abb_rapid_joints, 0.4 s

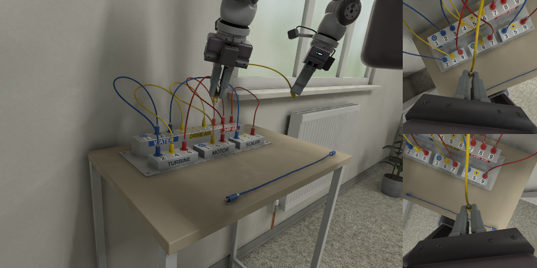R joints 5 11 46 111 116 12 29, 395 -173 212, 29 17 -94, 53 -85 1, 11. L joints -13 17 45 100 127 0 29, 443 102 209, 31 -7 -95, -57 -81 -13, 11. Torso joints 897. Base. Camera 10 507 284, 73 -62 -30, -63 -78 6
T_ROB_R: MoveAbsJ [4.7,11.5,46.3,111.2,115.5,12.5,28.8], vmax, fine, tool0;
T_ROB_R: g_MoveTo 11.4;
T_ROB_L: MoveAbsJ [-12.7,16.6,45.3,99.6,127.0,0.1,29.3], vmax, fine, tool0;
T_ROB_L: g_MoveTo 11.4;
Set_torso [897.3];
Set_base [0.0,0.0,0.0];

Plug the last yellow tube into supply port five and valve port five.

T_ROB_R: MoveAbsJ [6.3,19.6,49.7,98.6,119.7,23.1,21.3], vmax, fine, tool0;
T_ROB_R: g_MoveTo 0.0;
T_ROB_L: MoveAbsJ [-11.9,32.7,37.0,87.6,123.7,10.7,32.2], vmax, fine, tool0;
T_ROB_L: g_MoveTo 0.0;
Set_torso [899.2];
Set_base [0.2,-0.1,0.0];
